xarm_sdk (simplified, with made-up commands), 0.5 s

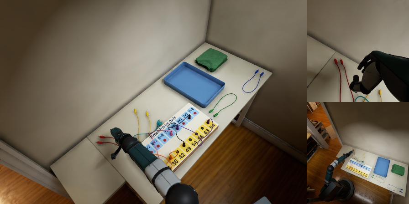R 200 -698 126, 12 -23 -96, 6 -97 24, 12, tips 17 28 106, 18 65 107, 6 43 74. Base. Camera 185 -127 1098, -23 -57 -79, -88 46 -8
arm.set_servo_cartesian([199.6, -697.7, 125.8, 165.8, -5.8, 5.1])
arm.set_gripper_position(104)
arm.move_thumb(16.9, 27.5, 105.7)
arm.move_index(17.6, 65.1, 107.1)
arm.move_middle(6.3, 43.4, 73.9)
base.move(0.0, 0.0, 0.0)

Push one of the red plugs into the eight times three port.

arm.set_servo_cartesian([267.3, -787.7, 69.7, 173.4, -26.7, -12.9])
arm.set_gripper_position(117)
arm.move_thumb(17.9, 27.4, 106.8)
arm.move_index(17.5, 66.5, 108.1)
arm.move_middle(6.3, 43.5, 74.0)
base.move(0.1, 0.0, 0.0)
